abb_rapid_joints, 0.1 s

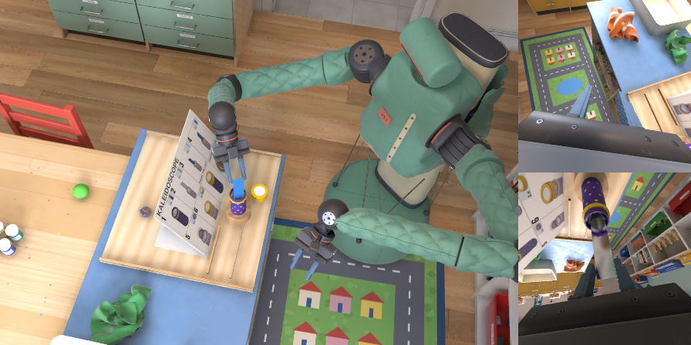R joints 64 37 -35 110 -91 91 170, 750 -126 276, 20 65 -74, -95 30 0, 34. L joints 131 47 -122 119 -108 73 -96, 776 235 266, 62 19 -76, 22 -97 -6, 44. Torso joints 479. Base. Camera 1204 563 1744, -31 -39 -87, -80 60 2
T_ROB_R: MoveAbsJ [63.8,37.4,-34.6,110.4,-90.8,90.7,169.8], vmax, fine, tool0;
T_ROB_R: g_MoveTo 33.9;
T_ROB_L: MoveAbsJ [131.4,47.1,-122.3,118.5,-107.6,72.9,-96.3], vmax, fine, tool0;
T_ROB_L: g_MoveTo 43.9;
Set_torso [478.9];
Set_base [0.0,0.0,0.0];

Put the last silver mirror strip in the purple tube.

T_ROB_R: MoveAbsJ [63.5,37.4,-34.7,110.5,-91.0,90.5,169.7], vmax, fine, tool0;
T_ROB_R: g_MoveTo 28.0;
